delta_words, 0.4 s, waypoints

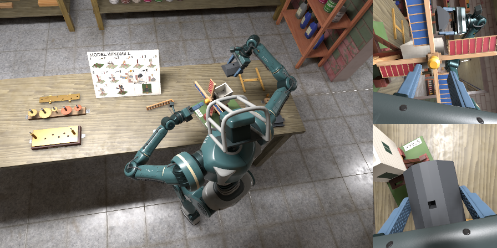R 361 1190 1003, -32 94 -11, -35 -1 94, 85. L 165 1225 761, 83 -1 56, 18 -94 -28, 46. Base. Camera 1472, 6 88 46, 100 -7 0

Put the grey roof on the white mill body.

R left 39 up 55 near 92 ccw 8 tipright 1 close 10 L right 0
